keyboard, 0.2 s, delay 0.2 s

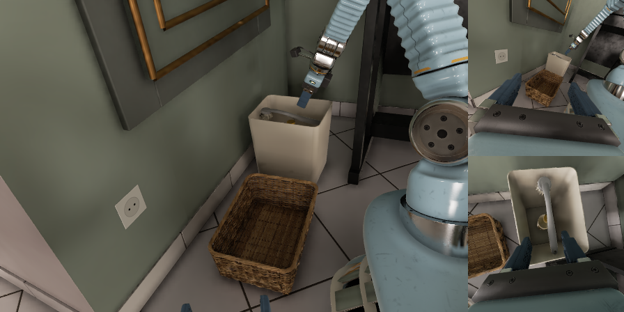R 174 493 999, -27 89 37, 46 -22 86, 60. L -64 412 232, 0 13 99, 100 -6 1, 94. Camera 837, -7 57 82, 99 13 0

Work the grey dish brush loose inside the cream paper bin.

R> d2 f2 w1 l1
